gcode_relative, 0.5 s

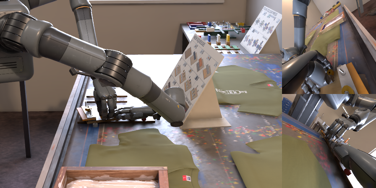R 480 -103 -24, -17 26 -95, -54 78 32, 28, tips 58 103 74, 33 143 96, 6 153 100, -22 144 97. L 379 -50 36, 0 1 -100, -17 99 1, 17, tips 17 -31 123, 25 -64 124, 6 -64 125, -13 -40 65. Base. Camera -84 -1615 657, 35 88 -32, 93 -37 0

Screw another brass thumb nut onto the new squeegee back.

T1 G91 G1 X0.0 Y0.0 Z0.0 A0.0 B0.0 C0.0 S28.8
T1 M100 (middle) 0.0 0.8 0.1
T2 G91 G1 X0.0 Y0.0 Z0.0 A0.0 B0.0 C0.0 S0.9
T2 M100 (thumb) 0.4 -1.7 -0.9
T2 M100 (index) -0.5 2.3 -0.5
T2 M100 (middle) 0.0 2.0 -0.8
T2 M100 (ring) -0.1 -0.1 -4.0
